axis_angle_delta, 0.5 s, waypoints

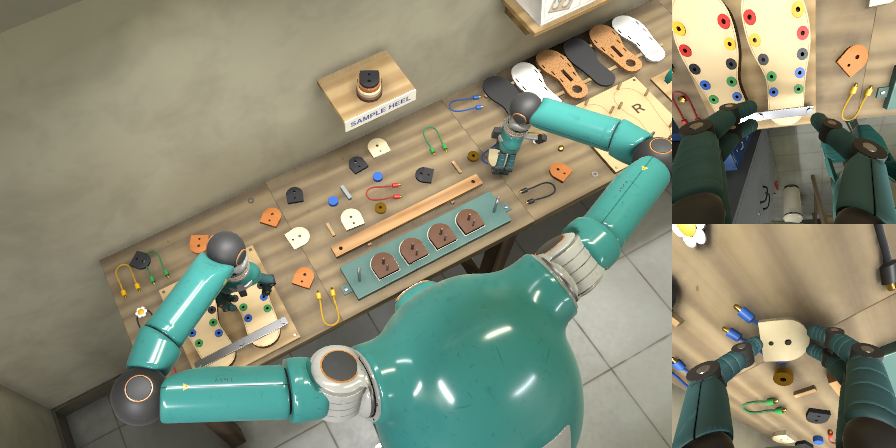R 462 -428 21, 13 3 -99, -83 55 -9, 47, tips 0 -32 145, 12 33 146, -12 33 146. L 374 303 143, 0 0 -100, -18 -98 0, 59, tips 0 39 146, 12 -37 147, -12 -38 147. Base. Camera -219 316 1475, 44 -17 -88, -47 -88 -6

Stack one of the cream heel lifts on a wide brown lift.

right position: 0.0 0.2 2.1; rotation: -0.01 -0.10 -0.99 1.0; gripper: 3.3; thumb: 0.0 1.0 -0.2; index: 0.0 -0.8 -0.1; middle: 0.0 -0.9 -0.2
left position: 0.0 0.0 0.0; gripper: 5.9; thumb: 0.0 0.0 0.0; index: 0.0 0.0 0.0; middle: 0.0 0.0 0.0
base: 0.0 0.0 0.0
